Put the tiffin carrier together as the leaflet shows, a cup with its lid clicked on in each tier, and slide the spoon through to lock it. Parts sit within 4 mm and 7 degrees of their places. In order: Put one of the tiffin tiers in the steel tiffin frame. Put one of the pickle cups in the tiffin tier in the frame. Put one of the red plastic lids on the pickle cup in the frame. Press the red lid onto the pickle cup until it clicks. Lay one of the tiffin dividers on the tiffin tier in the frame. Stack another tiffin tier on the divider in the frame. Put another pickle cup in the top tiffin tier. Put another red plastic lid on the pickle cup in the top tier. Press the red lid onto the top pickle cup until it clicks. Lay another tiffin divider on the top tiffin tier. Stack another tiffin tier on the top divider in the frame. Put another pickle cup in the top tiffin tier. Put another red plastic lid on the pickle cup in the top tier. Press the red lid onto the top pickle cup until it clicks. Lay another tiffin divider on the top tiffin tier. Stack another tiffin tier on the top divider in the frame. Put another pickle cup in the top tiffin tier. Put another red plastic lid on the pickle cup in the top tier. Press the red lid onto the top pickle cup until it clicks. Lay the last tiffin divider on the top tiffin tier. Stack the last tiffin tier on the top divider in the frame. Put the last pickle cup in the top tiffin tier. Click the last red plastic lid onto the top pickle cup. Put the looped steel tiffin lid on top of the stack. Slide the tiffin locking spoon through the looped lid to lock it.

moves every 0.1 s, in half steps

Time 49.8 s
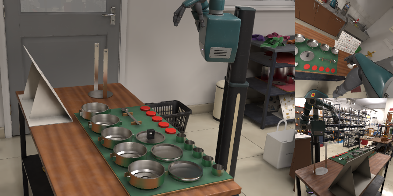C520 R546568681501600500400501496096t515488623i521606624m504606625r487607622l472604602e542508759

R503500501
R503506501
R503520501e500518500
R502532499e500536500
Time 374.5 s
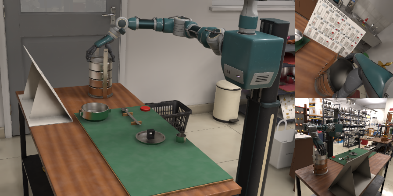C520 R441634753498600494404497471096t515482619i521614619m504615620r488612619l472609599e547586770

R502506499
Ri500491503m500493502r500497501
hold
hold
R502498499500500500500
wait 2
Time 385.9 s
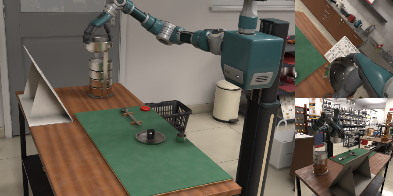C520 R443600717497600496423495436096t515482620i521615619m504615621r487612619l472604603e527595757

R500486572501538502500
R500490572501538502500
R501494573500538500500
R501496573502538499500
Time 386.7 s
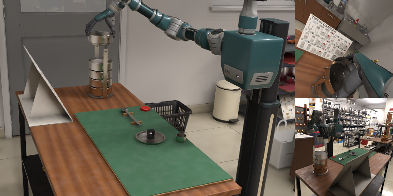C520 R442599748496600499401496485096t515482620i521615620m504615622r487612619l472604603e539590766

R501512541502522499500
R501524525502514499500r502491503
R503524512
R505514504501502502500
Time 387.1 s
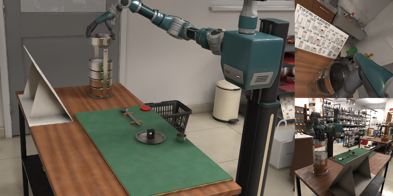C520 R441603753496600500400496494096t515482620i521615620m504615622r487612619l472604603e541589767

R503504498r501490503
hold
hold
hold
hold
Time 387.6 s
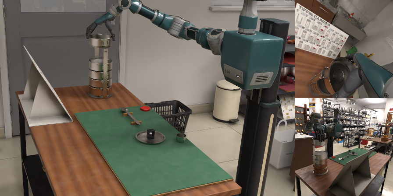C520 R441604753496600500400496495096t515482619i521614620m504614622r487612620l472604603e542588768

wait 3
R505498497501500502500
R507500496502502503500
R508504498
R506506499503502501500
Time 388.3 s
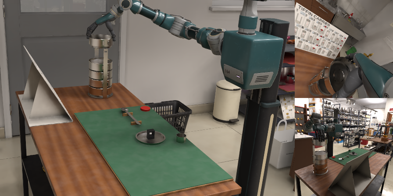C520 R442604752494600501400494495096t515482619i521614620m504614622r487612620l472604603e544587769

R503508498t496521504r502490503
R503508498
R503508498
R503508498
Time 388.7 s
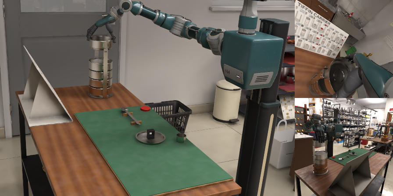C520 R442607752495600502400495496096t515481619i521614620m504614622r487611620l472604603e545587769

R503508498
R503508498
R503508498
R503508498
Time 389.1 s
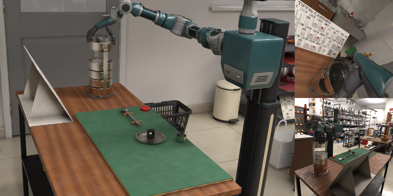C520 R442609752495600502400495496096t515481619i521614620m504614622r487611620l472604603e546587770

R504508500
R504506500
hold
hold
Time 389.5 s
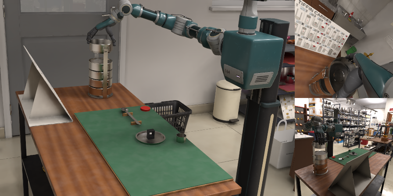C520 R442611752494600502400494496096t515481619i522614620m504614622r488611620l472604603e547586770

hold
hold
Rt497520504m500484503r501489503
R503500501
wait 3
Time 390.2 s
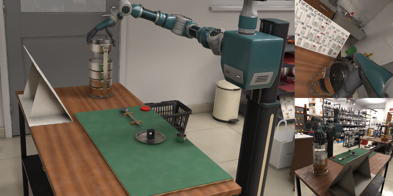C520 R442611753494600502400495496096t515481619i522614620m504614622r487611620l472604603e547586770

hold
R503512498
R503530498500500500500
R502544496
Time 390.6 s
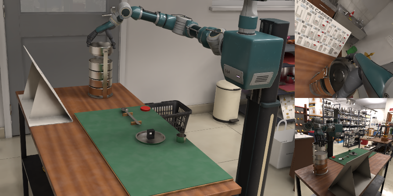C520 R442616752495600502400495495096t515481619i522614620m504614622r487611620l472604603e547586770

R501546497
R502536496
R503522498
R503512498
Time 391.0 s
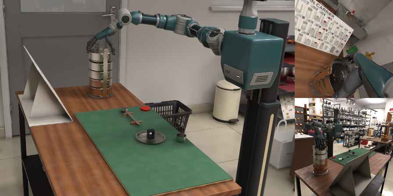C520 R441623752495600502400495496096t515481619i521614620m504614622r487611620l472604603e549585771

R502510499
R502508499
R503508498
hold
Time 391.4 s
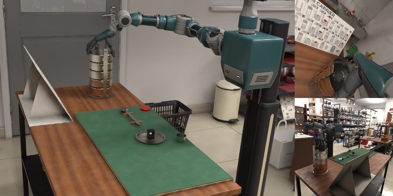C520 R441625752494600501400495496096t515481619i521614620m504614622r487611620l472604603e549584771

hold
R503502498t497515504i499488504m500488503r501492503
Rt499505501i500496501m500496501r500497501
Rt500499500i500501500m500501500r500501500
Rt500499499i500501499m500501499r500501499l500501499
Rt500498499i500501499m500501499r500501499l500502498
R502500499t499498499i500501499m500502498r500502498
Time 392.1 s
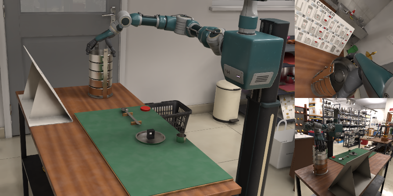C520 R441625752495600502400495496096t515478618i521617618m504617621r487614618l472603603e549585771

Rt500496497i500505496m500505495r501507495l500507496
Rt500493495m500505495r501508494l500512492
Rm500503497
Rt500498498i500501499
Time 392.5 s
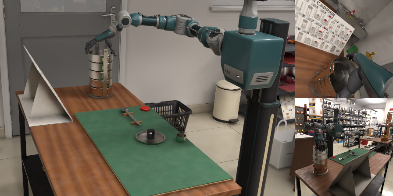C520 R441625752495600502400495496096t515471613i522621614m504622616r488622613l473612596e549585771

R503494498t500501500l499504496
R503482498t500501501i500499500l499504496
R503470498
R503466498
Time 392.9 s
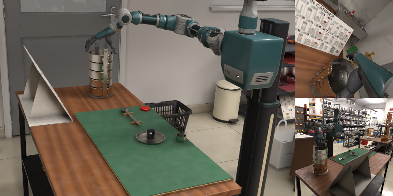C520 R441622752495600501400495496096t515473614i522620614m504622616r488622612l472614595e549585771

R502470499
R502478499l499504497
R503488498
hold
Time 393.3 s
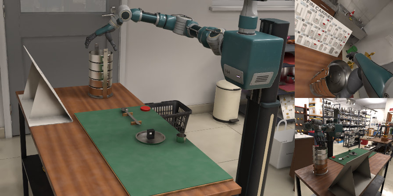C520 R441618752495600501400495496096t515473614i522620614m504622616r488622612l472617592e548585771

Rl500501499
hold
R502498499
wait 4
Rt500501500i500500501
Rt500503503i500496504m501497502r500491503l500499501
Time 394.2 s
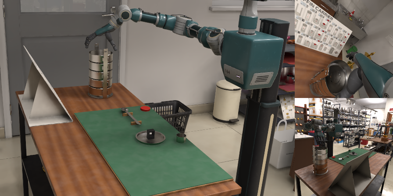C520 R441618752495600501400495496096t515473614i522621614m504622616r488622612l472617592e548585771

Rt501508505i501489507m501493505r500459504l500482511
Rt500512507i502485509m502488508r501426480l504442510
Rt500512506i502488507m502488507r502435455l507427481
Ri501495503r501467456l506449458
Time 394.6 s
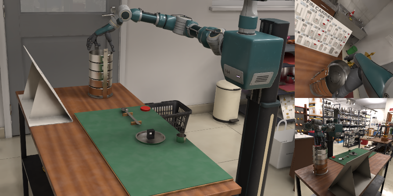C520 R441618752495600501400495496096t515484622i523607624m506610624r489547593l476557599e548585771

Rr501493475l502481461
hold
Rr501499496l501500495
R503486498l501500498
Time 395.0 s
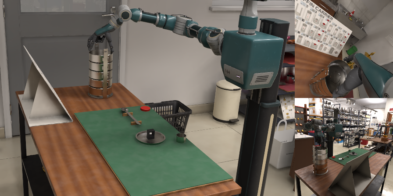C520 R441618752495600502400495496096t515488623i524604625m507606625r490540568l478539561e548585771

R505464497
R511448487t500505501i500494500m500494500
R520440470t500510501i500489500m500488500
R534450448500498500500t500511501i500488500m500487500
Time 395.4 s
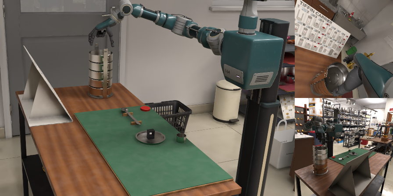C520 R443609750495600501400495496090t515494624i523597625m506600625r490540566l479539560e547586770

R551470424t500513500i500488500m500487500
R560488409500498500500t500512500i500488500m500488500
R560496405499498498500t500511500i500495500m500494500
R557502404499496498500t500505500i500496500m500495500
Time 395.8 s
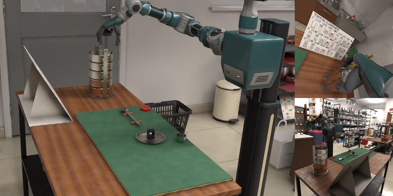C520 R454605732495600502400495494060t515509624i523583625m506585625r490540566l479539560e550583772

R555506400t500499500i500499500m500499500
R555510400499498498500t500506500i500495500m500496500r500500499l500501499
R553516400499498498500t500501500i500499500m500498500r499500500l500501500
R549524402499496498500t500507500i500496500m500496500r500500499l500500499
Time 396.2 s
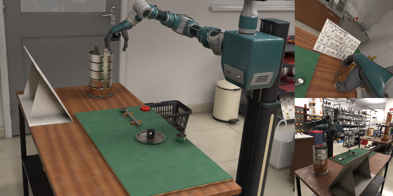C520 R466607711495600501400495493053t515513625i523580625m506582625r490540566l479539559e547586770

R547532403t500499500i500501500m500499500r500501500l500500501
R547536403499498498500e454530476
R545538402499498498500m500501500r500500501e448528470
R545536402499496498500e445534461
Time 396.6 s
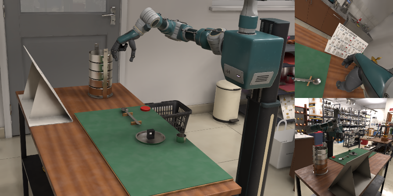C520 R475615691496600501400496491053t515513625i523581625m506581625r490541566l478539560e537592764

R546538404
R547540405499498498500
R548540404499498498500
R551540405499496498500
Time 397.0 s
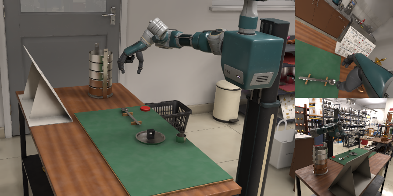C520 R485624671497600501401497489054t515512625i523581625m506581625r490540566l478539560e523602751

R552540407
R556538409499498498500e452542417
R560538412499498498500e455518422
R563538414e455494422
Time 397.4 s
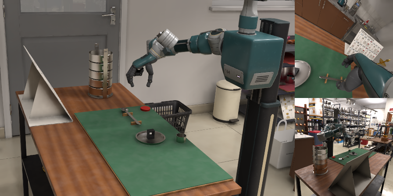C520 R496632652499600500401499487054t515512625i523581625m506581625r490540566l478539560e512610733

R568538418500496500500e457482419
R575538422499496498500e461476414
R579536426e463470408
R581536429499498498500e468468398
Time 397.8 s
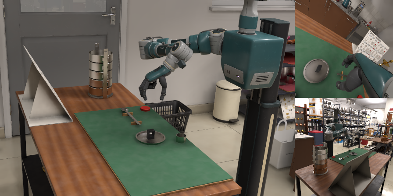C520 R511641636499600500401499485054t515512625i523581625m506581625r490540566l478539560e503605714

R583536433e475468390
R586534438499498498500e485468384
R590536440499496498500e494462379
R582542450e503466387
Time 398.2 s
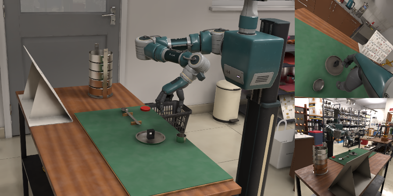C520 R529648622499600500401499484054t515512625i523581625m506581625r490540566l478539560e500598688

R566552462e508476407
R543556475e510486434
R524556486e509486456
R512544493e503492477
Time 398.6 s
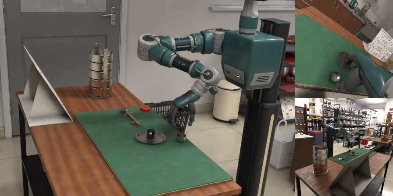C520 R539660616499600500401499484054t515512625i523581625m506581625r490540566l478539560e502594671

R507526496e501498490
R503512498e499500498
Re499502505
hold
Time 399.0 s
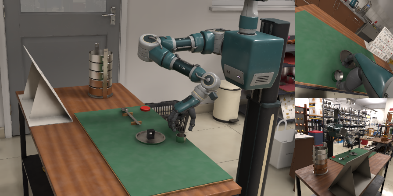C520 R539664616500600500401500484054t515512625i523581625m506581625r490540566l478539560e503594670

R503498501
hold
hold
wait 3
R503512501
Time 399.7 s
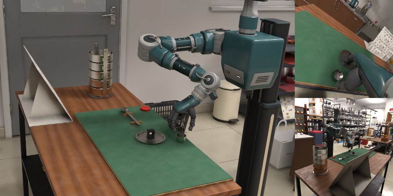C520 R539664616499600500401499483054t515512625i523581625m506581625r490540566l478539560e503594670

R503524501
R503530501
R503528501
R503524501
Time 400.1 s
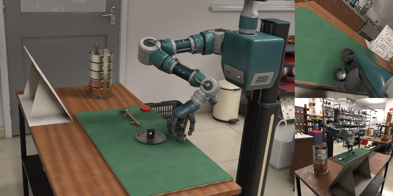C520 R539670617499600500401499484054t515512625i523581625m506581625r490540566l478539560e503598670

R503522501
R503514498
hold
hold
Rt500503500i500497500m500497500
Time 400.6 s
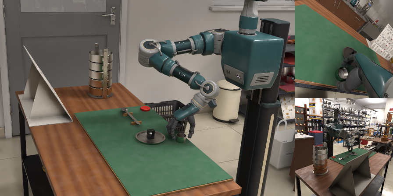C520 R539673617500600500401499484054t515512625i523581625m506581625r490540566l478539560e503600669

Rt500509500i500492500m500492500
Rt500502500i500499500m500499500l501500499
Rt500507499i500497500m500497500r500500498
Rt500503500i500496500m500496500r500500499
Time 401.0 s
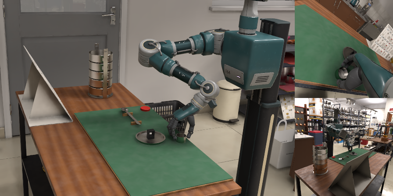C520 R539672617500600500401499484044t515518624i523577625m506577625r490540566l479539559e503600669

Rt500504500
Rt500503500i500495500m500495500r500500501
Rt500504499i500499499m500498499
Rt500511498i500496499m500496499r500501498l500500498
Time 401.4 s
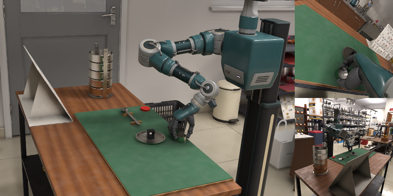C520 R539672617499600500401499484037t515520624i524572625m506573625r490540566l479539559e503600669

Rt501518496i499494499m500494498r500500497
Rt501516497i499493499m500493498l500500497
Rt501516496i499491498m500491497r500500497
Rl501501498
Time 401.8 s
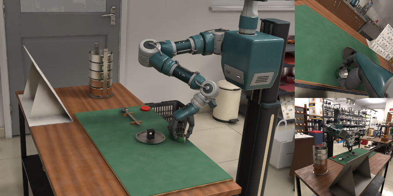C520 R539672617499600500401499484035t515522624i524572625m506573625r490540562l479539556e503600669

Rr500500497l501501498
Ri499492499r500500497l500501498
R503496501
R502476499r499501497l500500498
R500452500
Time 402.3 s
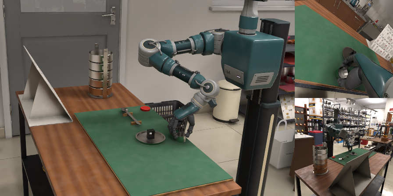C520 R539671617499600500401499484035t515522624i524572625m506573625r490541558l479541553e503599670

R492424502l500501498e488440519
R480408509502498499500
R457412521r500501499l500501499e486398564
R431430533e490408594
